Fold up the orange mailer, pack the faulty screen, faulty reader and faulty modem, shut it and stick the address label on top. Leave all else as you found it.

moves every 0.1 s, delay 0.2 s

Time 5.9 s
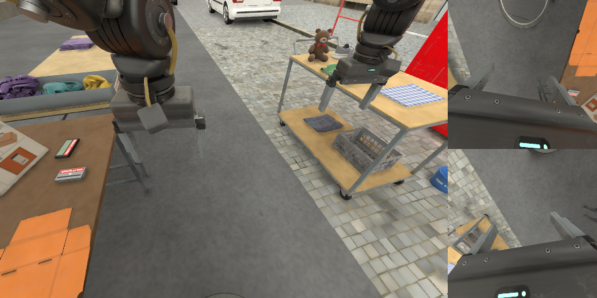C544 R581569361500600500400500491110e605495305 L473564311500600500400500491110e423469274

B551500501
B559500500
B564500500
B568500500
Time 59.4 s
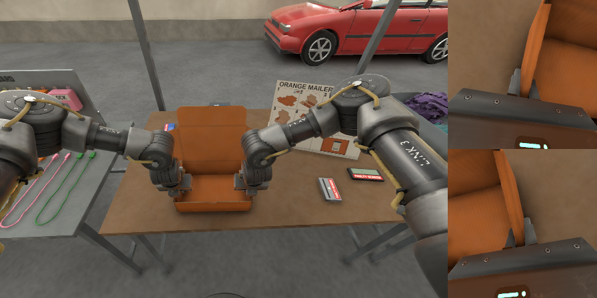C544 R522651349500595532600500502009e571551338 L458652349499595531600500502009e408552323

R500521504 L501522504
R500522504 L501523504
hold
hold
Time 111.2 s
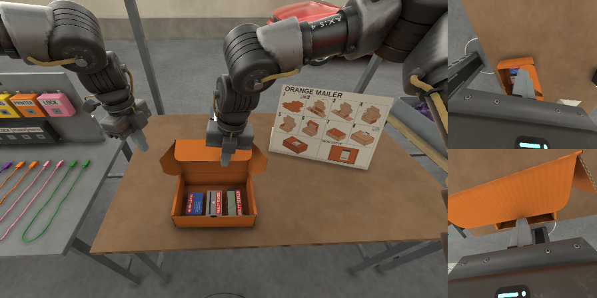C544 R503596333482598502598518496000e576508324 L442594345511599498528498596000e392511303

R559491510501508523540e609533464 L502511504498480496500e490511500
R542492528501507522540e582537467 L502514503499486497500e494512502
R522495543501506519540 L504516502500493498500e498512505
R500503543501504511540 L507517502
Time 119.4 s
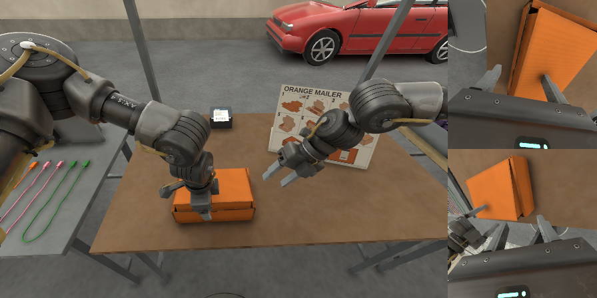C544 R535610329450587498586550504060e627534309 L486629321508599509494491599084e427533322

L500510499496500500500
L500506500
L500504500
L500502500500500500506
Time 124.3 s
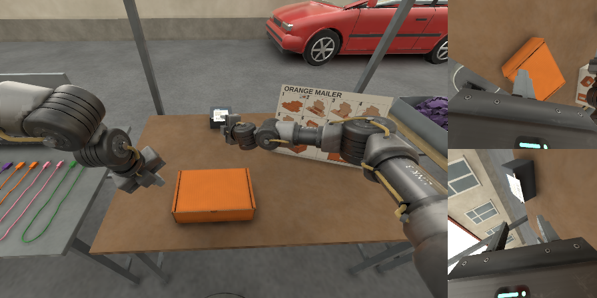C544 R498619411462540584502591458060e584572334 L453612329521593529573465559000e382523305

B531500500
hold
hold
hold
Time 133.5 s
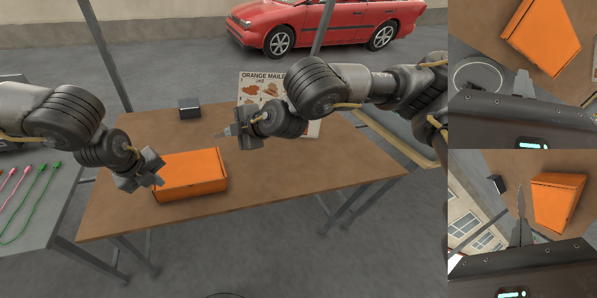C544 R502588359451563561515574435000e595538329 L453612329521593529573465559000e382523304

hold
hold
R479517502 L479500516503502500500
R458535505 L458502535505503501500
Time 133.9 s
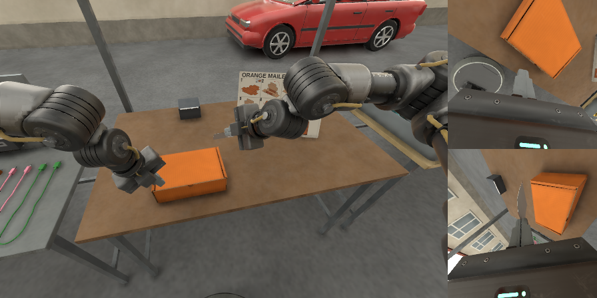C545 R502588359451563560515574434000e595538329 L453612329521593529573465559000e383523303

R445541507500499500500 L443504545507504501500
R445532507 L450505544506504500500e469515477
R451523505 L487504539505503501500
R458517503e457514504 L528503536
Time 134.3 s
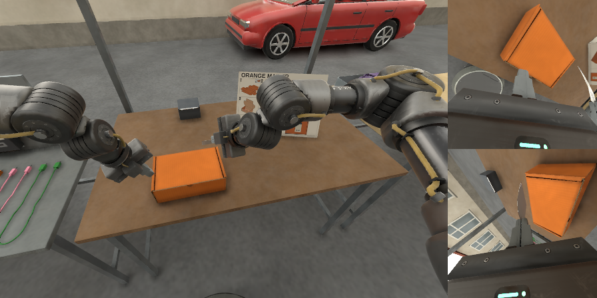C545 R488598361451563560515574434000e582547334 L439613340521592533575463554000e371528296

R475520503e474514503 L552504535501500501500
R491527501 L555506537
R501528492 L552507536
R503524484 L550507534
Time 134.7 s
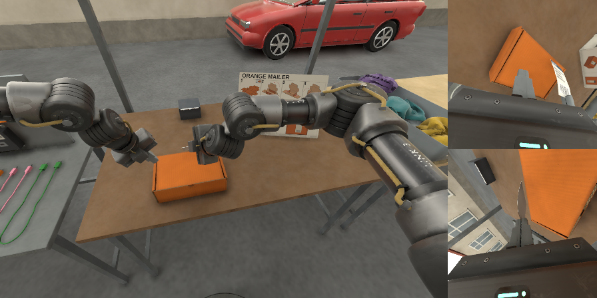C544 R471609363451563560515574435000e566556336 L446615358522591537577461551000e383531307

R504524481 L544511528
R504526484 L536517521e538512518
R503526488 L521525512
R501521492 L508529505
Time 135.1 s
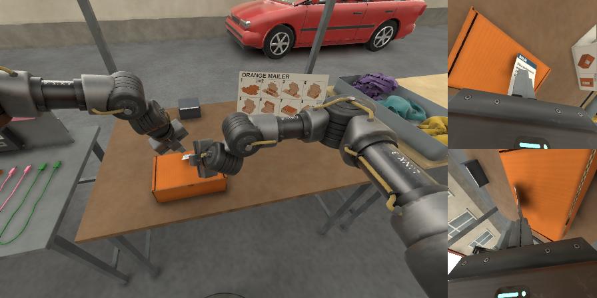C545 R472618358451563560515574435000e567562335 L463618370521591536577461551000e399534315

R500513496 L500529500
R499504498 L500524499
L500514499
hold
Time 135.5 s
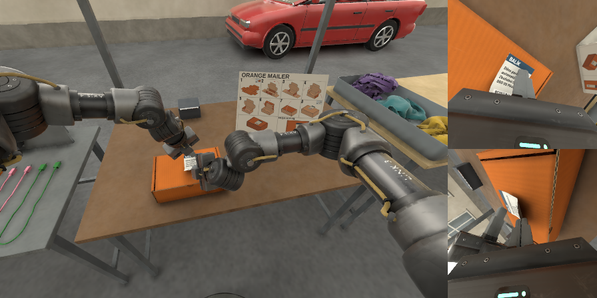C545 R473627354451563560515574435000e568570334 L469630373521591537577461551000e406543319

hold
hold
R500500499500500500516
hold
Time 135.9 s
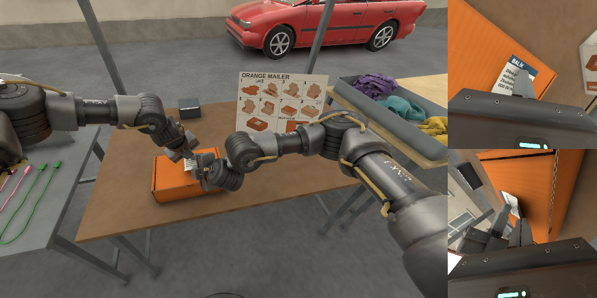C544 R473627355451563561515575435000e568570334 L469632373521590537577461551000e405544319

hold
hold
R500500501
hold
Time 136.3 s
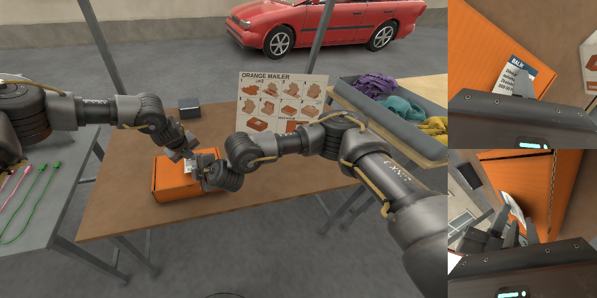C544 R473627354451562561515575435016e568570335 L469632373521590537577461551000e405544320

hold
hold
R501499497
R503496491
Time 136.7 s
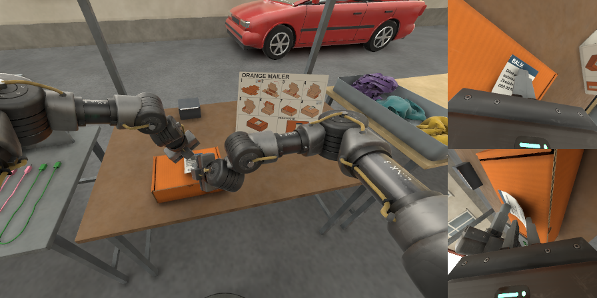C544 R473627354451563561515575435016e568570335 L469632373521590537577461551000e405544319

R505492484e494490502
R507489479
R517486479 L501499497
R533483485 L502490493
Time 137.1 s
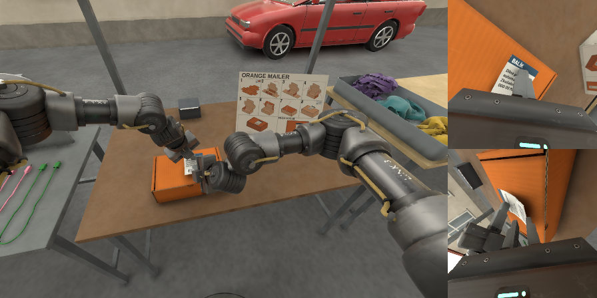C544 R474625351451562561515575435016e567568335 L469632373521590537577461551000e405544319

R546480493500500499540 L504485484
R551480499500500499540 L507487475
R553482503500500500540 L506500475
R553484507499500500540e569493483 L503515486e499507502
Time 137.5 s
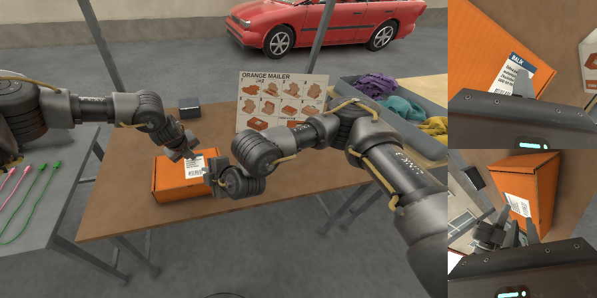C545 R488617344451563560515575435016e577559334 L470628369522590537577461551000e404540318

R541488508499500500527e556495483 L501520497e502509503
R521494505 L500512500
L500498498
L500488493
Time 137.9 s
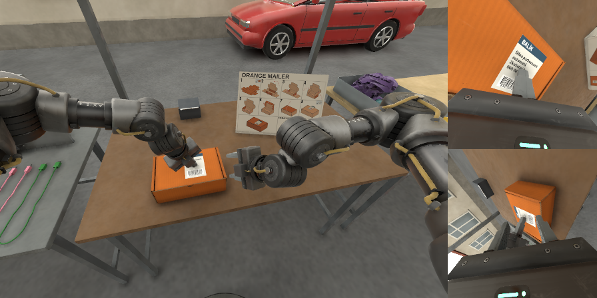C545 R507611346451563560515574435057e598557329 L471632364521590537577461551000e404542319

L502484485
L506487475
L506501475
L504516486
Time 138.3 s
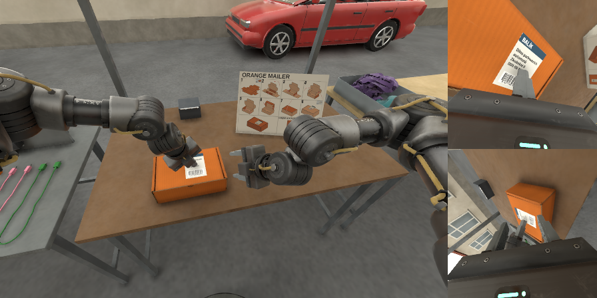C545 R507611346451563560515574435060e599557329 L472628359522590537577461551000e404539318

L500520497
L499513501
hold
hold
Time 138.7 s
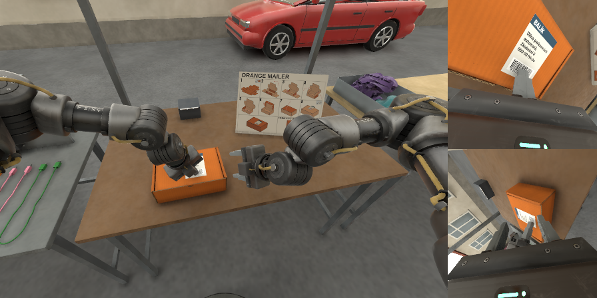C545 R507611346451563560515574435060e599557329 L473632354522590537577461551000e404542319

hold
hold
hold
L497480499
L491460497499500500540e490467491
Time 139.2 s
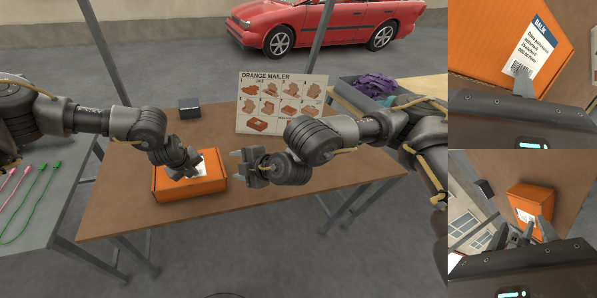C544 R507611346451563560515574435060e599557329 L473632355522590537577461551000e404543319

L475455492500500500540e474464483
L459468485500500500540e458474476
L448479481500500500540
L444484481500500500537
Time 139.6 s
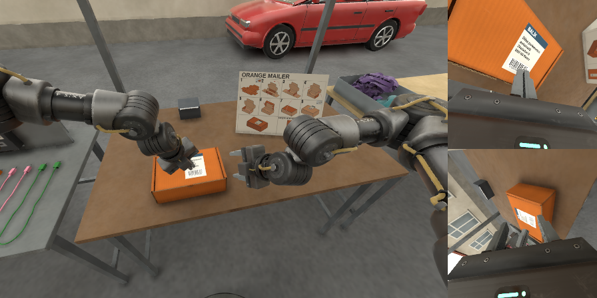C545 R507611346451563560515574435060e598557329 L466619352521590537577461551016e394531312

L444486481
L447486481
L447485481e454496456
L450487482e459498456
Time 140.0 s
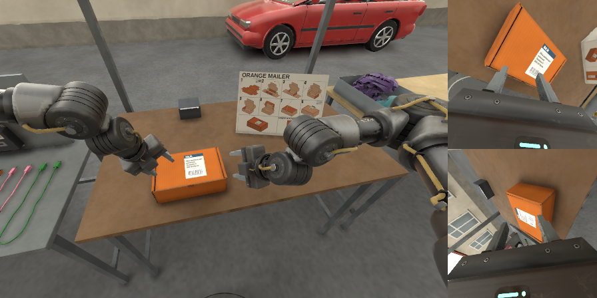C545 R507611346451563560515574435060e599557329 L445612344522590537577461551060e373529297

L467491489e476499471
hold
L500500500
hold
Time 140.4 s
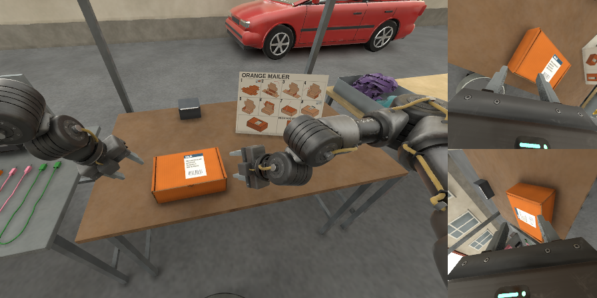C544 R507611346451563560515574435060e599557329 L428608339522590537577460551060e362528285

hold
hold
hold
hold
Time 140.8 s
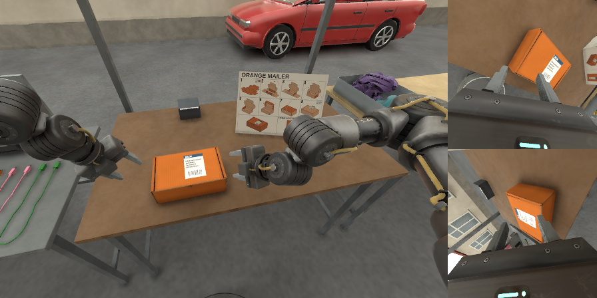C545 R507611346451563560515574435060e599557329 L428608338522590537577461551060e361528285

hold
hold
hold
hold
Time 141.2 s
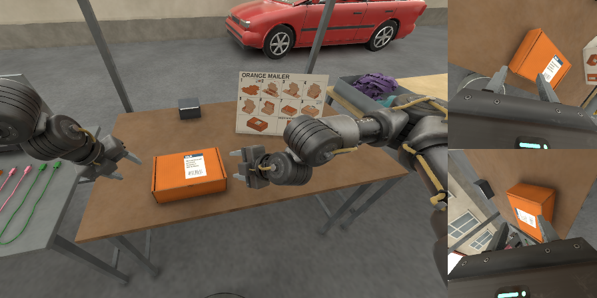C545 R507611346451563560515574435060e599557329 L428608338522590537577461551060e361528285

hold
hold
hold
L500500500
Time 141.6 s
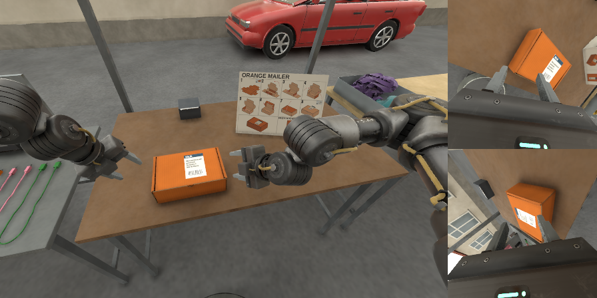C545 R507611346451563560515574435060e599557329 L428608338522590537577461551060e361528285

hold
hold
hold
hold
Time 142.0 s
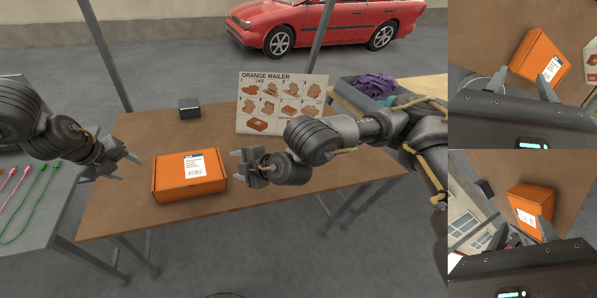C545 R507611346451563560515574435060e599557329 L428608338522590537577461551060e361528285

done
